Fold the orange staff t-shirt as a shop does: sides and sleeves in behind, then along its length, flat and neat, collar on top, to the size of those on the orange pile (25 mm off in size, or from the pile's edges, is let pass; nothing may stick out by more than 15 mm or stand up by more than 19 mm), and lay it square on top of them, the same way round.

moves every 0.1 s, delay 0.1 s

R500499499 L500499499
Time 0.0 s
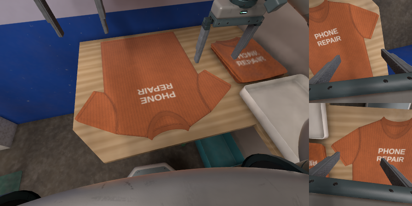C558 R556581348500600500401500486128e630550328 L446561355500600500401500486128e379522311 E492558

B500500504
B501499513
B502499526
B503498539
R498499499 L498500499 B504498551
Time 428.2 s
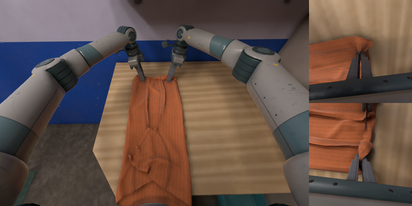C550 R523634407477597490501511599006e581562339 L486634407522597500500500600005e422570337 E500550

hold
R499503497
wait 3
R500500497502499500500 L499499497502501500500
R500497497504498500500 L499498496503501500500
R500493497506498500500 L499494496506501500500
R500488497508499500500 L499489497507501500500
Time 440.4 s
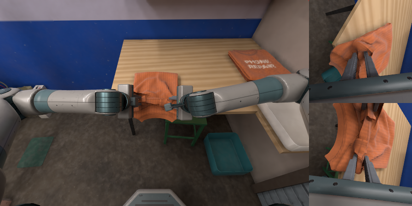C550 R523626358478573564500434575022e621568323 L484626359523573564500434575022e384584317 E500550

R500500490492500500500 L500500489492500500500
R500500488491500500500 L500500488491500500500
R500500488491500500500 L500500488491500500500
R500501488490500500500 L500501488490500500500
R500501488490500500500 L500501488490500500500
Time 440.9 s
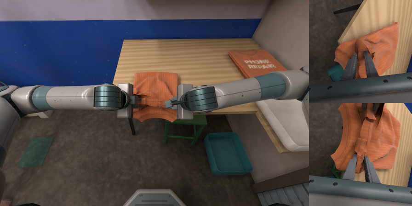C550 R523627354478579557500442581022e622565323 L484627356523579556500442581022e384582318 E500550

R499501488490500500500 L500501488490500500500
R499501488490500500500e500489502 L500501488490500500500
R499501488490500500500 L500501488490500500500
R500501489490500500500 L500501489490500500500
R500501489490500500500 L500501489490500500500
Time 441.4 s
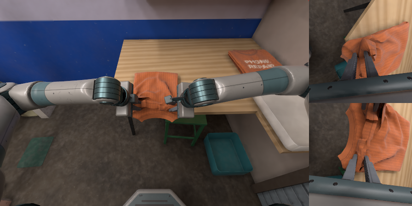C550 R523627350478586546500453588022e622562324 L484627352523586546500453588022e384580319 E500550

R500501489490500500500 L500501489490500500500
R500501488490500500500 L500501488490500500500e500492502
R500500487490500500500 L500500487490500500500
R500500484490500500500 L500500484490500500500
R500499481490500500500 L500500482490500500500
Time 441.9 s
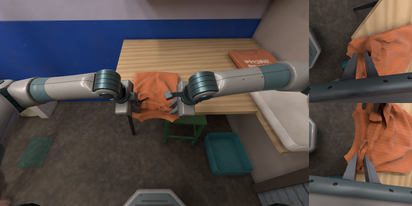C550 R523628346478591534500465594022e622560324 L484628348523591534500465594022e385578320 E500550

R500499479490500500500 L500499479490501500500
R500498478490500501500 L500498479491501500500
R500494479 L500493479493500500500
R499488482 L500487482
R500482486498500500500 L500481487
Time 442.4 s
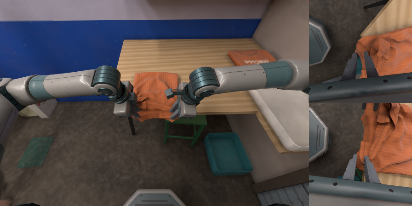C550 R523628339477595522501477597022e622559323 L484628340523595522500477597022e385577320 E500550

R500478492 L500478492
R500478496 L500478496
R500479499 L500479498
R500481500e499484501 L500481500
R500483501 L500484501
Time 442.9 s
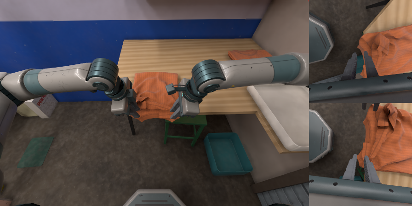C550 R523621336477595521501479598022e622554324 L484621337523595521500479598022e385573322 E500550

R499486501 L500487501
R500490501 L500490501
R500493501 L500493501
hold
hold
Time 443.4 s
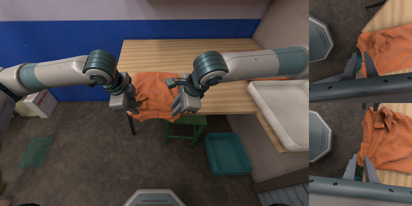C550 R523616336477595521501479598022e622550324 L483616338523595521500479598022e386569323 E500550

hold
hold
R498499501499500500540 L500498501499500500540
R497499504498500501540 L500498505498501499540
R495499508497500501540 L501497510497501499540
R494499512496500502532 L500497514496500498529
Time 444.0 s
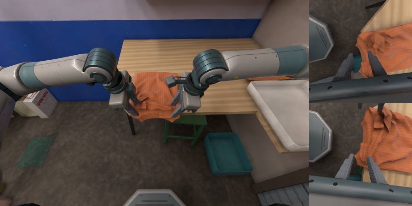C550 R522616337477595520501480598058e622550324 L483616339523595520500480598061e385569323 E500550

R492500516494499502500 L501497519494500498500
R490500518493499503500 L501497522493500497500
R489501520492499504500 L501497524492500497500
R489501520492500504500 L502497524492500496500
R491501519492500504500 L503498523492500496500
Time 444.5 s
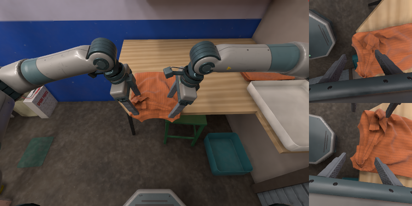C550 R519616343474596512500488599090e621551325 L484615346526596512500487599090e385569323 E500550

R491501518492500504500 L503498521492501497500
R492502517493500503500 L503499520493501497500
R492505517494500503500 L504500519494500497500
R493509516 L504506519496500498500
R493514514 L505511518
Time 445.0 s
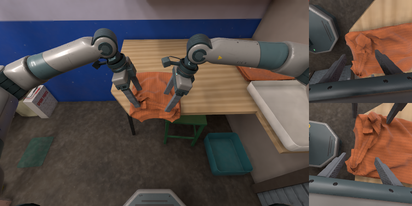C550 R516617350470595502500498600090e618554326 L485615354530595502501498600090e387569324 E500550

R495518511 L504517513
R496520506 L503519508
R497520502 L502520503
R498518498 L501518500
R499515497 L500516498
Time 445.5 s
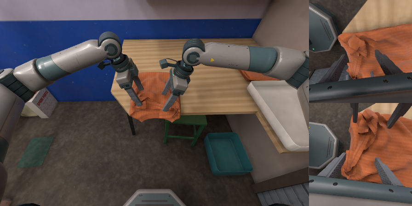C550 R514624354469595500500500600090e615558328 L486620359531595499501500600090e390573325 E500550

R499512496 L500513498
R500507495e499503500 L500508496
R500504494 L500504494
R500501491 L500502490
R501500489 L500501487
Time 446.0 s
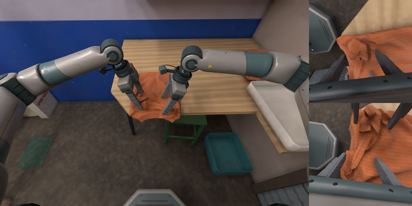C550 R513628353469595500500500600090e615561327 L486625359531595500501500600090e390576324 E500550

R501501486 L499502483
R501501483 L499502480
R501502481 L498503478
R501501481 L498502477
R501502481 L498502477
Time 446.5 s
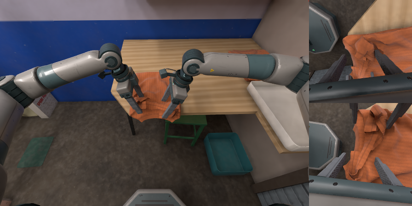C550 R514629348469595500501500600090e617561327 L486627353531595500501500600090e388577322 E500550

R501502481 L498502477
R502502480 L497503477
R502502480 L496504477
R502502480 L495504477e492501494
R502502480 L495504476
